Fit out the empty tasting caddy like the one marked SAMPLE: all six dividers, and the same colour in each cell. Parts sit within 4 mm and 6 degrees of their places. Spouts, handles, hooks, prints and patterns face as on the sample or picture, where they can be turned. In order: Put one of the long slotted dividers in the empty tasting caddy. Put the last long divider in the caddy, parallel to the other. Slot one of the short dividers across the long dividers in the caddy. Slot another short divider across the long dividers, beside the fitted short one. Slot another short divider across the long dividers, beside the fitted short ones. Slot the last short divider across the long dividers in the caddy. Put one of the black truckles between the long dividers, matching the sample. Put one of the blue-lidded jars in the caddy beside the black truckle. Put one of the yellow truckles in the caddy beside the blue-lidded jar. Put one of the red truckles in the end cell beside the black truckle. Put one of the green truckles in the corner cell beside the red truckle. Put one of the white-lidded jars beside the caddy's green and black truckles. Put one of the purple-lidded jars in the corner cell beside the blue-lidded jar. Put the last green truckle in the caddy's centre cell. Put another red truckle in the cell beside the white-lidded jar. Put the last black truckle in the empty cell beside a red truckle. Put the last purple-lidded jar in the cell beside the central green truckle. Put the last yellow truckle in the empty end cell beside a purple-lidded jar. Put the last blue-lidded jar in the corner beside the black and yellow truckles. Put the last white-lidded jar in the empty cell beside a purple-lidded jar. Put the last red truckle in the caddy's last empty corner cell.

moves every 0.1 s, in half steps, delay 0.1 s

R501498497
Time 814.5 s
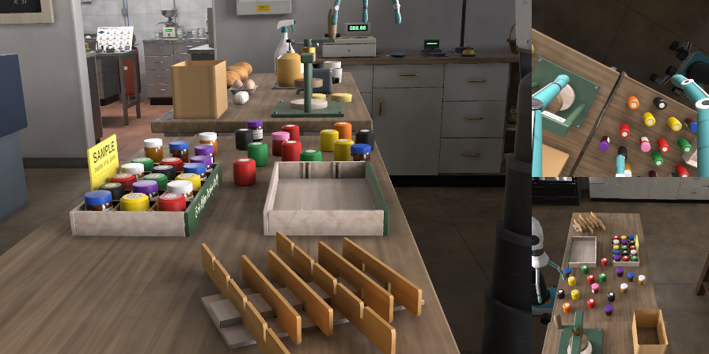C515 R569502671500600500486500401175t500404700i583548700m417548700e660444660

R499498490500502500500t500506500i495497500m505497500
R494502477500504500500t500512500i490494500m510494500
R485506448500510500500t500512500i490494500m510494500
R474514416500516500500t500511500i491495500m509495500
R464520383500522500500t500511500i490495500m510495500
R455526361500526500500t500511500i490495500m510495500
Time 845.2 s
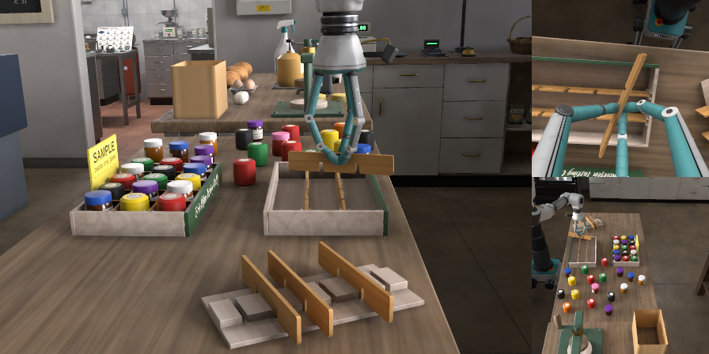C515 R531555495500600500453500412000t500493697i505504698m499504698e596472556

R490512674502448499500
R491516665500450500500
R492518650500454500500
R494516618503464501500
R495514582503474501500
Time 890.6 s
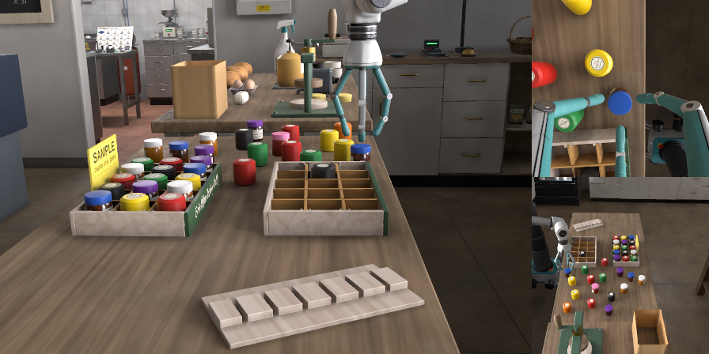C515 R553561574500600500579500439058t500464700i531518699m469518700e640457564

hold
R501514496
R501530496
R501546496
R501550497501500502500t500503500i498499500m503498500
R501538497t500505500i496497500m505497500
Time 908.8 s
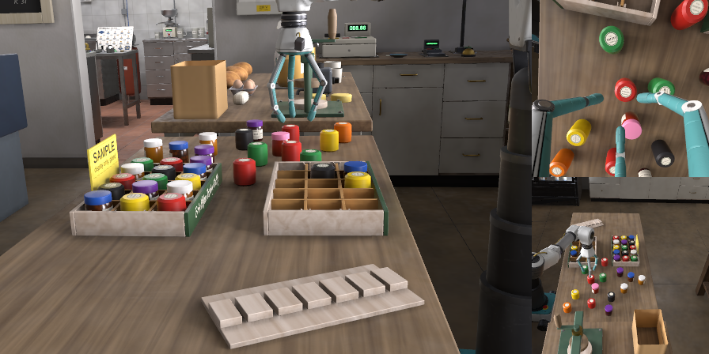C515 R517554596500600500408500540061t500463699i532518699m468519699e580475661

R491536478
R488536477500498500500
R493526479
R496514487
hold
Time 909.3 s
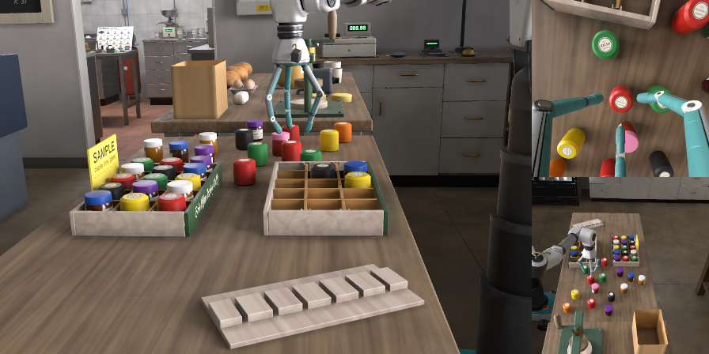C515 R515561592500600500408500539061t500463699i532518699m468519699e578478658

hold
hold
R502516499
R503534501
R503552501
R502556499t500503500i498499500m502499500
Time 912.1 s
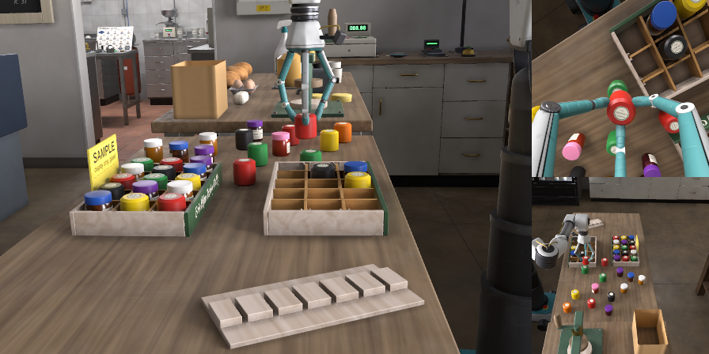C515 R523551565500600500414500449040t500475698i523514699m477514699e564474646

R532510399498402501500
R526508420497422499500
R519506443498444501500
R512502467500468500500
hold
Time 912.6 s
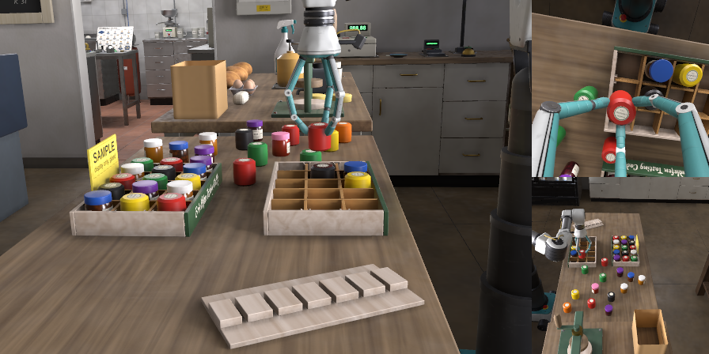C515 R528553547500600500460500408040t500475698i523514699m477514699e555475634

hold
R501498497
Rm526485490
hold
R502500499t500516496i477486492m523487492
R503516501t500513497i480488493m520488493
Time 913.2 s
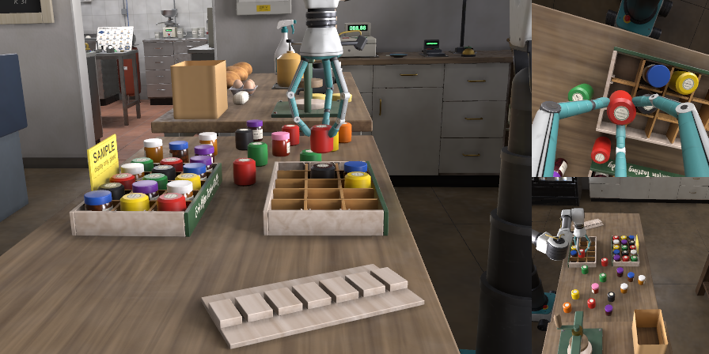C515 R529553545500600500466500406040t500475698i523514699m477514699e554475633

R505534503t500511497i483489494m518490494
R505560503501498502500t500510498i484490495m516491495
R504574501t500509498i485491495m515492495
R504572499i486492496m514492496
R501558497t500507499i490495497m510494497
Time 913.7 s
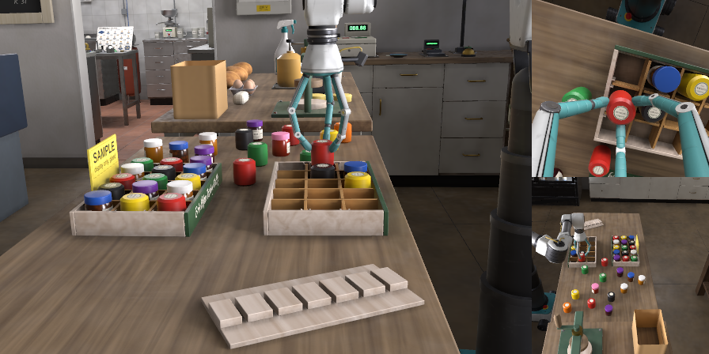C515 R529563546500600500467500406041t500474699i523513699m477514699e556480633

R501536497500500500500t500502499i496498499m503498499
R501518497t500499500i501500500m500501500
Ri501501500m499501500
Rt500499500i501501500m499501500
Rt500498500i501501500m498501500
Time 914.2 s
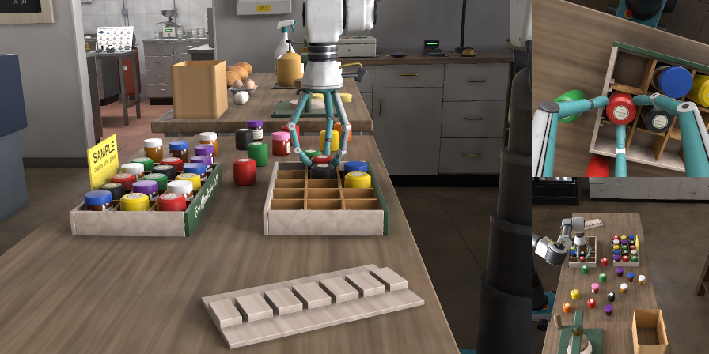C515 R529569546500600500467500406045t500472699i526515699m475515699e557484632

Rt500496500i503502500m497502500
hold
Rm498501500
R502496499t500499500
R502486499t500499500m499500500
R500470500t500498500i501500500e496476508
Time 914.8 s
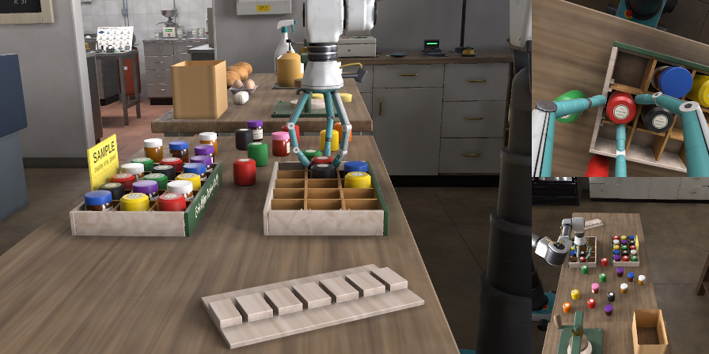C515 R529569546500600500467500406052t500468699i529517699m472517699e557484632

R492448509500502500500
R478432524500504500500t500497500i503502500m497501500
R455436557500506500500t500496500i503502500m496502500
R432450588500510500500
R414472610500512500500
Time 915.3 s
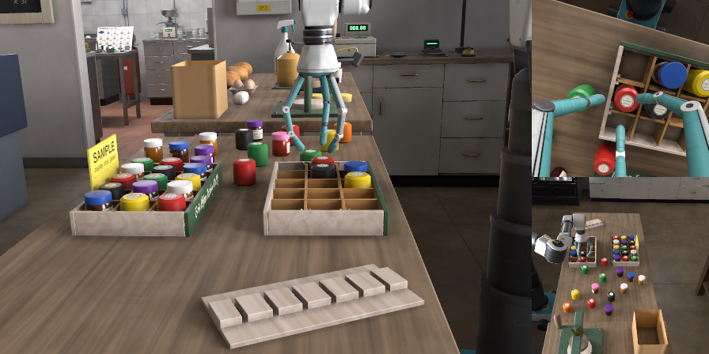C515 R526560549500600500465500406058t500464699i531518699m469518699e557478635

R405488622500514500500
R402500625500514500500
R402508625501514502500
R408514618503514501500
R418518609503514501500e514494518
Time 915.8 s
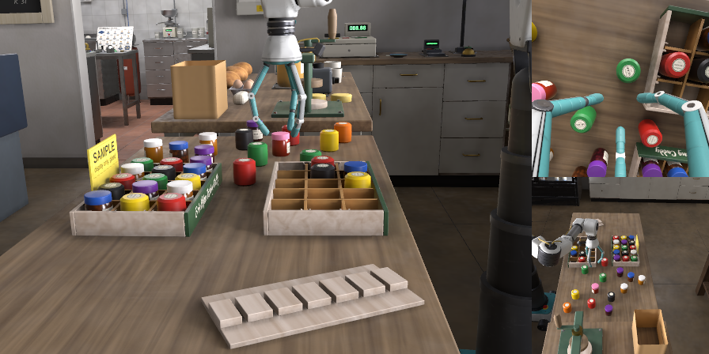C515 R508558573500600499457499410062t500463699i532518699m468519699e563474645

R437516584
R456512559501506502500
R477506533501504502500
R490502514
hold
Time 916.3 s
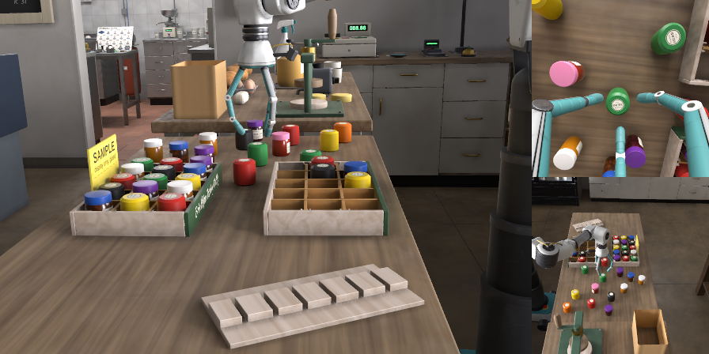C515 R495561589500600500451500413062t500463699i532518699m468519699e565473648

hold
hold
hold
R501516497
R501534496
R501550496
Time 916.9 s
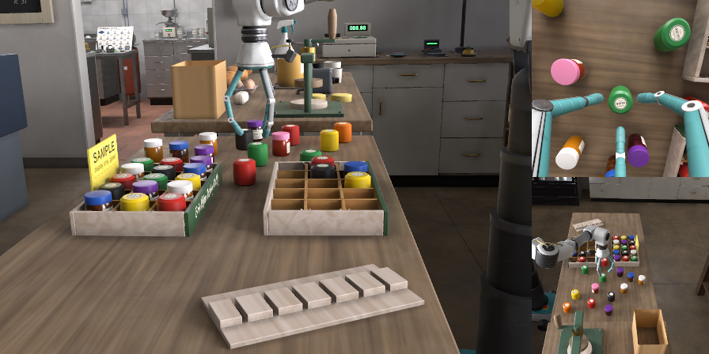C515 R494562590500600500451500413062t500463699i532518699m468519699e565473648

R501554497502500499500t500502500i498499500m502499500
R501540497t500504500i496498500m504498500
R503524497
Rt500504500i496498500m504498500
Rt500504500i496498500m504498500
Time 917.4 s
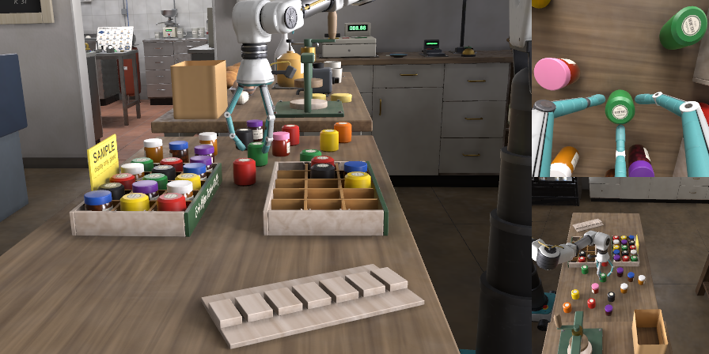C515 R495571590500600500451501413054t500466699i529517699m471517699e564478646

Ri496497500m504498500
Rt500504500i496497500m504497500
Rt500504500i496497500m503497500
Ri499500500m499500500
Rt500504499i493496498m506497498
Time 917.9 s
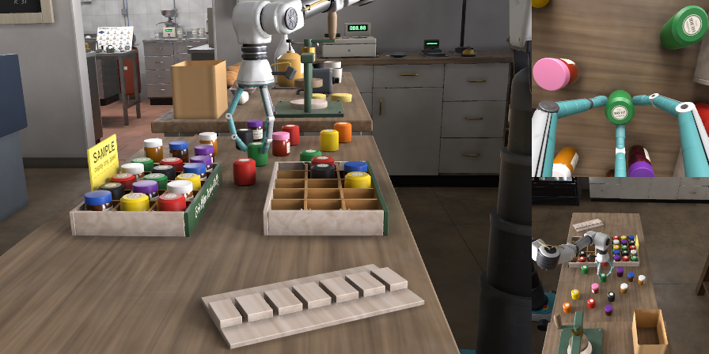C515 R495571590500600500451500413044t500471699i524514700m475514699e565478646

R501486497t500511497i483491495m517491495
R501470497t500519495i474485491m527485491
R502436493t500519494i474485490m527485491
R508410485500502500500e497458509
R519396460500506500500m525486491e494452506
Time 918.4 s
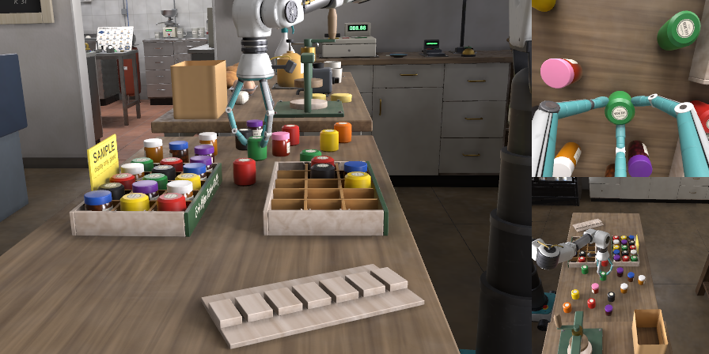C515 R494566589500600500451500413040t500473698i522513699m477514699e565477646

R531400433500510500500m525485491e486454496
R545426399500514500500
R554456375500518500500
R561484360499520498500
R562498355499520498500
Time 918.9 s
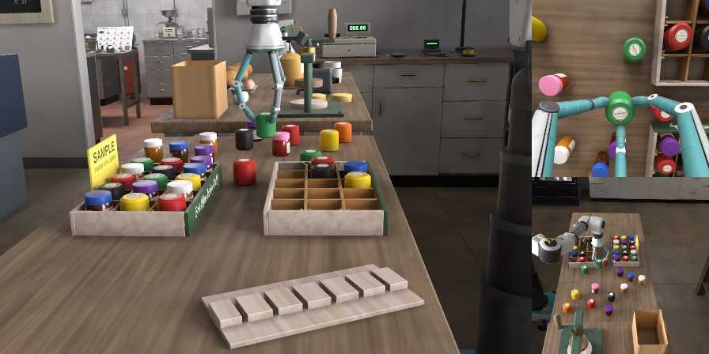C515 R501551573499600500444500417040t500474698i522513699m477514699e561469644

R560506362499520498500
R554510377498518501500
R542510404498514501500e473514450
R531508433e482510466
R519504462
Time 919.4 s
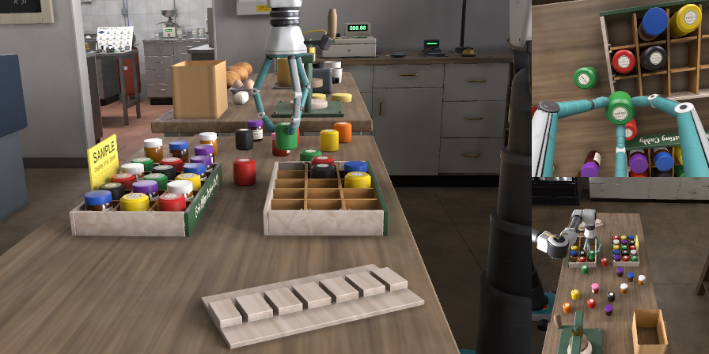C515 R512553549500600500434500425040t500474698i522513699m477514699e553474632

R510500480500502500500
R504498492
hold
hold
R501516497t500515496i477487491m523487492
R503536497501502502500t500512497i480489493m520489494
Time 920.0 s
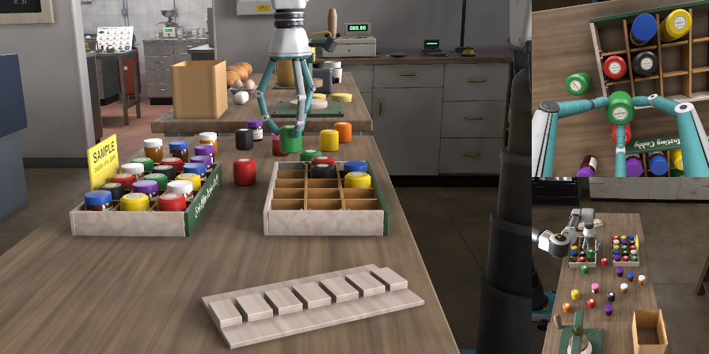C515 R513553546500600500433500426040t500474698i522513699m477514699e552474629

R503562497t500510498i482491494m517490495
R503578497t500509498i484492495m515491495
R504574499t500508499i485492496m514492496
R504558499t500506499i490494497m511494497
R501534497t500502499i496498499m504498499
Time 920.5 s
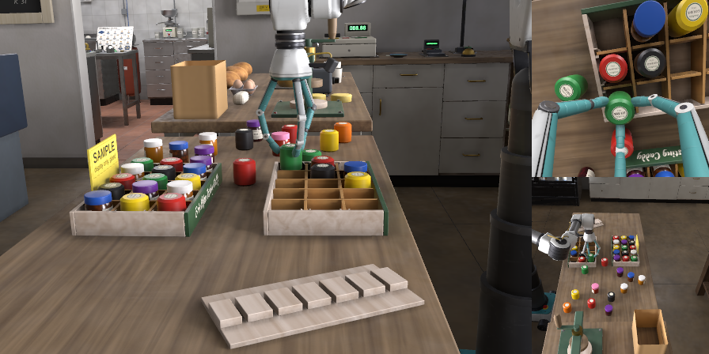C515 R513564546500600500432500426041t500473698i522513699m476514699e553481628

R501518497t500500499i500501500m500501500
R501506497t500499500i501501500m499501500
Rt500499500i501501500m499501500
Rt500498500i501501500m498501500
Rt500497500i502502500m497502500
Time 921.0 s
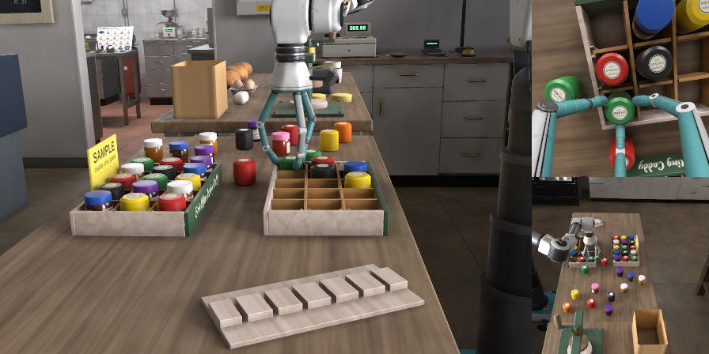C515 R513569546499600500432500426045t500470699i524514699m475515699e554483627

Rt500498500m496502500
Rt500501500
R501496497t500501500
R501484497
R500466500
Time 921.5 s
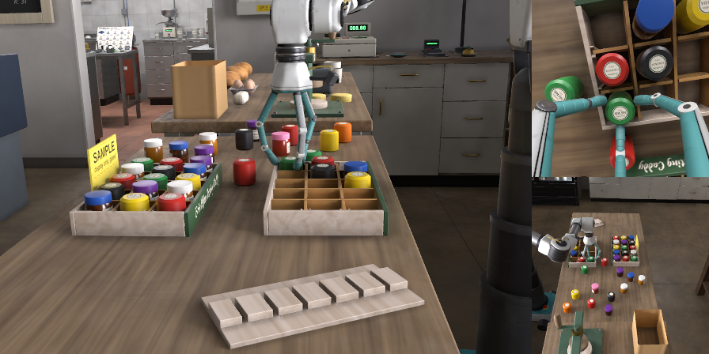C515 R513569546499600500432500426050t500469698i526516699m471517699e554483627

R492444513500498500500t500499501i503501500
R477430533t500496501i504502500m498501501e503456528
R453438568500496500500t500496501i504502500e512452544
R429452599500494500500e519456551
R414472623500492500500t500498500e523466551
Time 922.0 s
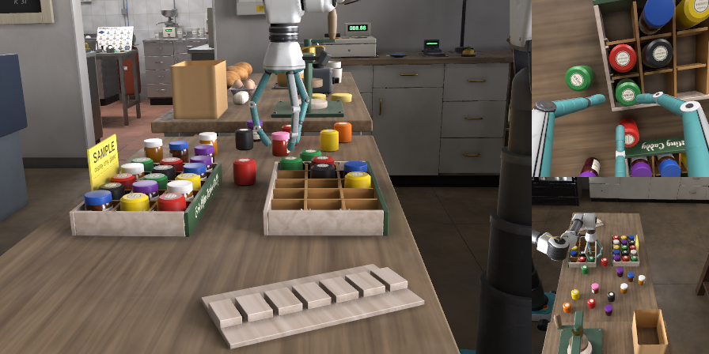C515 R508559553499600500433499425057t500465699i530518699m470518700e554477631

R405484634500492500500t500499500
R404494637500492500500
R403496639500492500500
R403500639501492502500
R403502639503492501500
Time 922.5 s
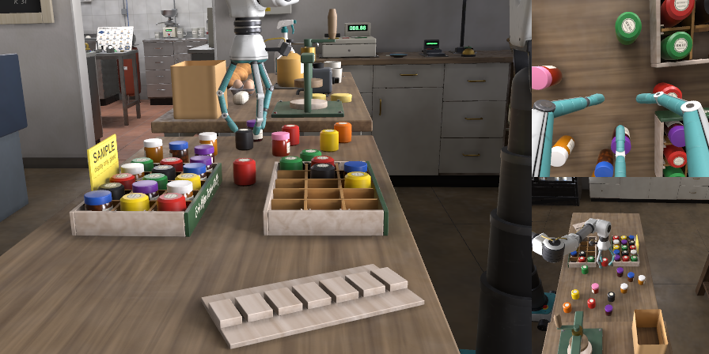C515 R489557579500600499438499422058t500464699i531518699m469518700e558472640

R403506639503492501500
R404508639e486492482
R408512631501494502500
R417514620501494502500
R436514593501494502500
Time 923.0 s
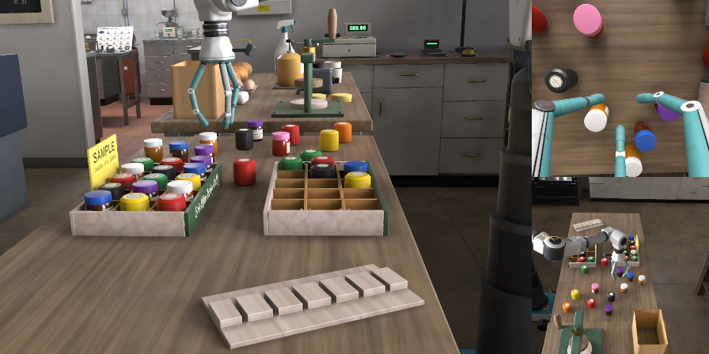C515 R470559607500600499441499419058t500464699i531518699m469518700e557471638

R457510567503496501500
R476506537
hold
hold
hold
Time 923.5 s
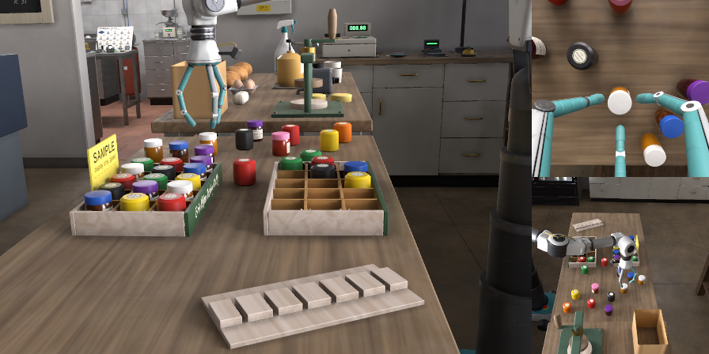C515 R462561618500600499443500418058t500464699i531518699m469518700e553472632

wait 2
R503514497
R506530498
R505546496
R503548497t500503500i498498500m503498500
R503536497t500505500i496497500m505497500
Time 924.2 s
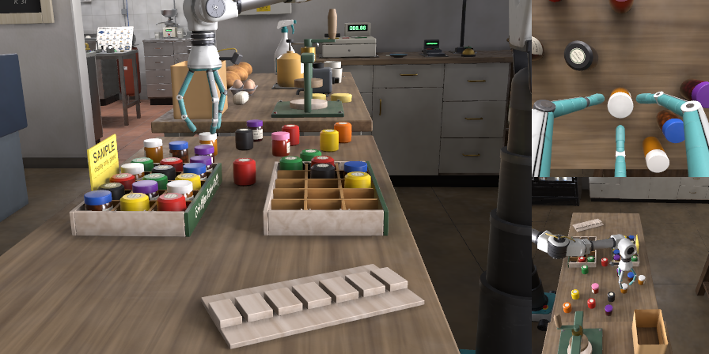C515 R463565618500600500443500418058t500464699i531518699m469518700e553474631

R503522497t500505500
Rt500505500i496498500m505497500
Rt500505500i496498500m505497500
Rt500505500i496498500m505497500
Rt500501500i496498500m501500500
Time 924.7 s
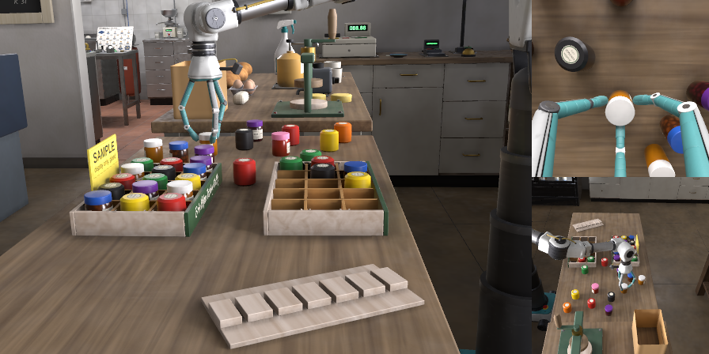C515 R463570618500600500443500418044t500471700i525514699m476514700e553477629

Ri499500500
R504498499t500508498i490495498m511493497
Rt500517496i481489494m521487493
Rt500523493i474485490m528483489
Ri474485490
R504498499t500514496i482489494m519489493
hold
Rt500515496i481488493m521488493
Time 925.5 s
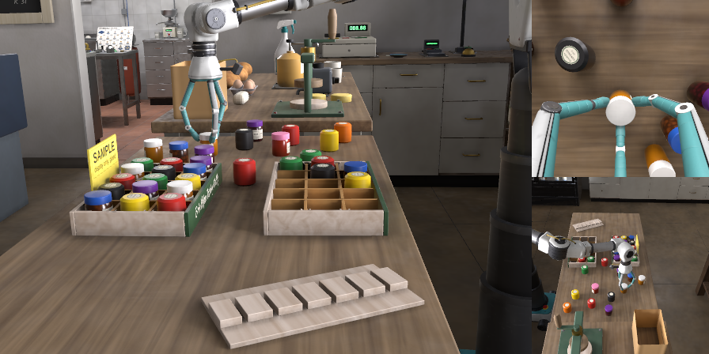C515 R463571618500600500443500418039t500474699i523513699m478513699e553477629

Rt500517495i478487492m523486492
Rt500519494i475486490m525485490
Rt500520494i474485490m527484490
hold
R503488497
R503472497
